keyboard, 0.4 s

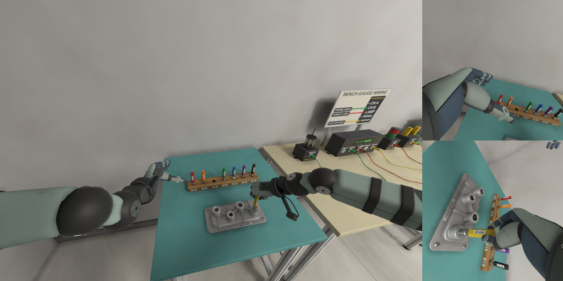R 192 508 377, 12 94 33, -94 0 34, 4, tips 13 28 104, 13 51 105, 6 37 53, -9 35 47. L -121 331 345, 65 49 58, 65 5 -76, 81, tips 13 10 103, 18 -89 104, 3 -89 105, -11 -90 102. Base. Camera 644, 0 52 85, 100 0 0

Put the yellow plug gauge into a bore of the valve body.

R> f15 s1 j1 x4
